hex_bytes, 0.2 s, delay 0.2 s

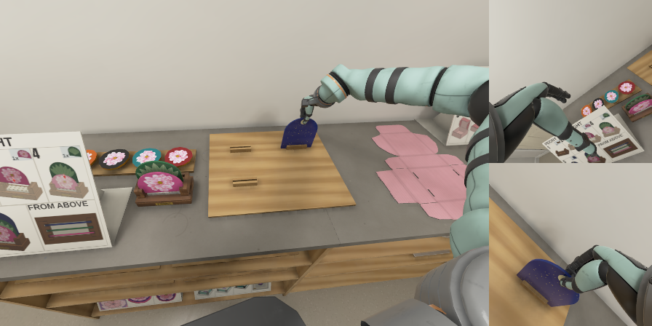R 221 402 580, -1 100 0, -11 0 99, 0, tips 13 33 105, 17 46 105, 4 46 106. L -341 47 233, 0 100 0, 31 0 -95, 81, tips 13 10 103, 18 -89 104, 3 -90 105. Base. Head -18 42. Camera 542, 2 74 68, 100 -3 0

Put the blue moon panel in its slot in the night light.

9C076B70C800800800FFF8008008008008008008008008008068017FF8037F9800000800800800800800800800800800800800800800800
